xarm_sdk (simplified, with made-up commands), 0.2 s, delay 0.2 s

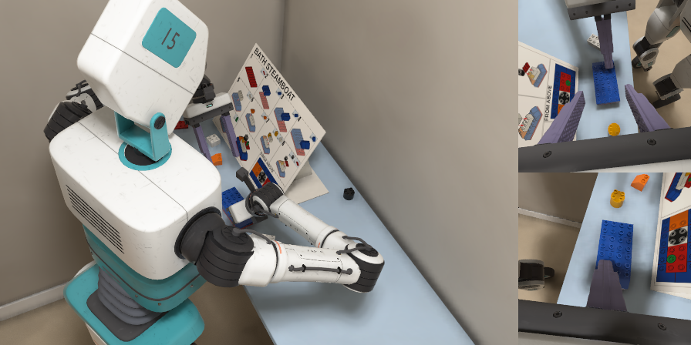R 364 43 46, 15 54 -83, 97 -26 0, 0. L 409 149 155, -15 -54 -83, -97 26 0, 69. Base. Camera -416 -739 1433, 50 45 -74, 69 -72 2
right.set_servo_cartesian([364.3, 42.7, 45.7, 179.9, -34.2, 75.2])
right.set_gripper_position(0)
left.set_servo_cartesian([409.4, 148.6, 154.8, -180.0, -34.1, -105.1])
left.set_gripper_position(457)
base.move(0.0, 0.0, 0.0)

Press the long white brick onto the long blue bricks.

right.set_servo_cartesian([364.6, 43.4, 47.8, 179.9, -34.2, 75.2])
left.set_servo_cartesian([410.4, 148.3, 154.7, -180.0, -34.1, -105.1])
